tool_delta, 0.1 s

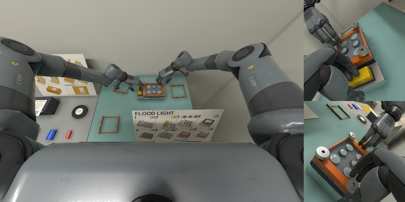R 87 608 483, -5 100 1, -98 -4 -20, 33, tips 17 22 123, 26 71 124, 6 71 125, -13 40 67. L -114 622 431, 2 100 1, -98 2 -21, 31, tips 17 -23 124, 26 -71 125, 6 -71 124, -13 -40 66. Base. Head 0 62. Camera 690, 0 88 47, 100 0 0

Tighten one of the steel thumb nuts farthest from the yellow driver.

R499499501501501495501t499500500i500500500m500500500r500500500 L500503511497500500503t500500500i500494501m500499501r500500500 B500500500 E500500
